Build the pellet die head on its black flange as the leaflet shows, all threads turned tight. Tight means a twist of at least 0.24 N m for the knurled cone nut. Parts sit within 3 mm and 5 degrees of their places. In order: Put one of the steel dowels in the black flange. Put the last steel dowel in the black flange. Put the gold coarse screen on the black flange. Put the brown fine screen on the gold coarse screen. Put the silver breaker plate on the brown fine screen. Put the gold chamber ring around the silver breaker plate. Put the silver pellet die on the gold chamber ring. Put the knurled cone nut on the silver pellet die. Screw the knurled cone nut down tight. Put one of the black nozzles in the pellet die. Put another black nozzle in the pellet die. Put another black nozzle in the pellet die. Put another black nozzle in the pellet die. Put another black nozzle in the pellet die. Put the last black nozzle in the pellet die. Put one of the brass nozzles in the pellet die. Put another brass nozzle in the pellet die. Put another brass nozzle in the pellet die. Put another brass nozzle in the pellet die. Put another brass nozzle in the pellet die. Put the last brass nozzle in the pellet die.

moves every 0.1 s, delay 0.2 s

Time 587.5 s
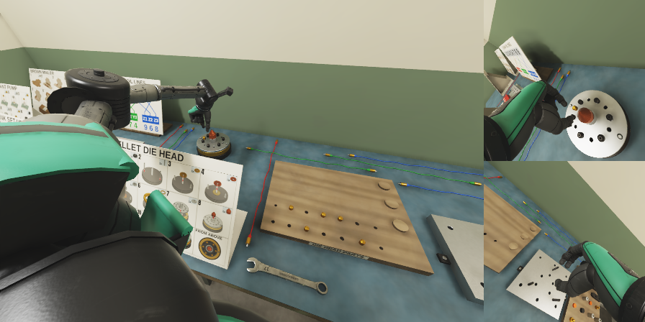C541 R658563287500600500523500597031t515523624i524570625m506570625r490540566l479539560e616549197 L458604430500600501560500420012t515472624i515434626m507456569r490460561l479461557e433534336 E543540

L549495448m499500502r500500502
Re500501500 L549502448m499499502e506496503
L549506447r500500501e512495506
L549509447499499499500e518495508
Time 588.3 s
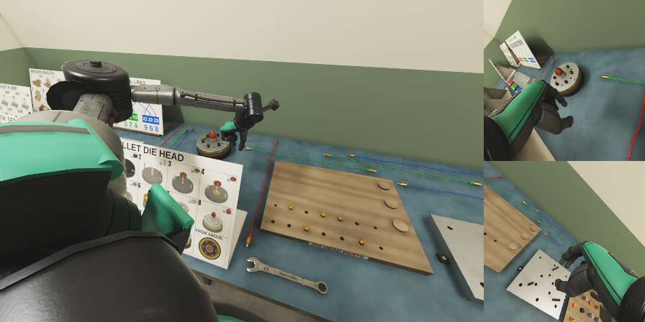C541 R658563287500600500523500597031t515523624i524570625m506570625r490540566l479539560e616549198 L495600390500600501561501421012t515472624i515434626m506457574r490459566l478461559e435530337 E543540

L547519450e546502510
L546520450e550505507
L545522450e553509504
L544521452e554511500
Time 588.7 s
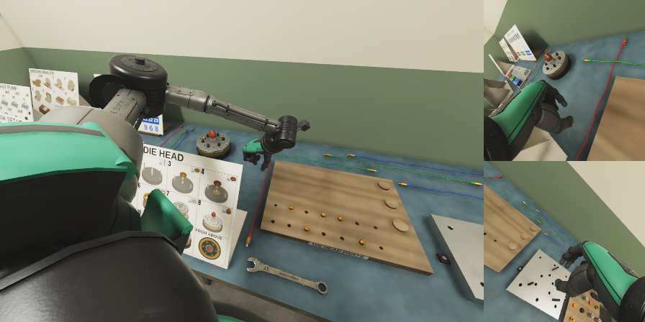C541 R658562287500600500523500597031t515523624i524570625m506570625r490540566l479539560e616549198 L515607370500600501561501421012t515472624i515434626m506457574r490460566l478461559e451530342 E543540

L541524455e550515497
L536521463499500499500e543514494
L527520471
L518516481
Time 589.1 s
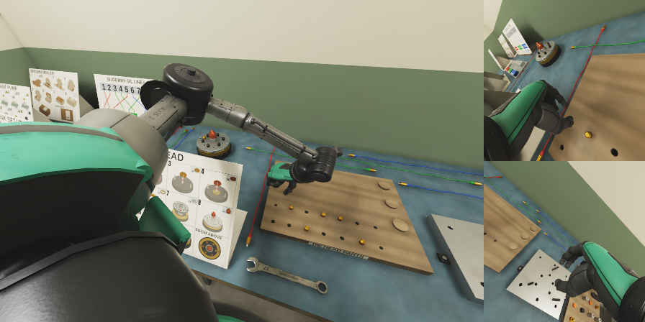C541 R658562287500600500523500597031t515523624i524570625m506570625r490540566l479539560e615549198 L535617348499600500561501421012t515472624i515434626m506457574r490460566l478461559e472534342 E543540

L510513488
L504507495
hold
hold
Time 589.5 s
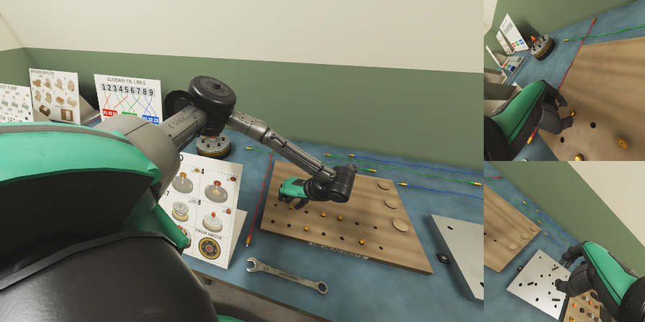C541 R658563287500600500523500597031t515523624i524570625m506570625r490540566l479539560e615549198 L542624341500600500561500421012t515472624i515434626m506457574r490459566l478461559e484539340 E543540

L500508501t500497500i500503500
L500515501t500495500i501505500
L500514500i501506500
L500507500t500495500i501506500
Lt500496500i500506500
